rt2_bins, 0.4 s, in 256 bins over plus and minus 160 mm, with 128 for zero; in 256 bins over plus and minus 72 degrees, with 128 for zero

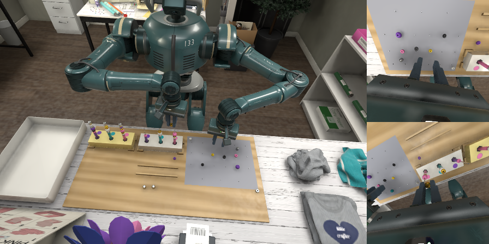R 363 13 999, 0 -1 -100, -17 -98 1, 13. L 388 216 922, -1 -1 -100, -20 -98 1, 28. Base. Camera 886 74 1647, -64 -2 -77, -6 100 3

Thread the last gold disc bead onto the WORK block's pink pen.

0 124 136 118 128 128 129 233 132 156 81 128 128 123 190 128 128 128
